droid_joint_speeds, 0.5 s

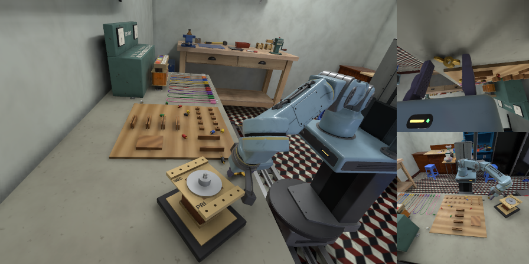R joints -37 73 -1 31 -56 107 85, 654 351 19, 7 -42 -90, 98 17 0, 51. Torso joints 439. Base. Camera 811 740 377, -11 -85 -51, -99 7 9

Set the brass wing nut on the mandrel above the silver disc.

[0.00, 0.00, 0.01, 0.03, 0.01, -0.04, 0.04, 0.43, 0.000, 0.000, 0.000, 0.000]
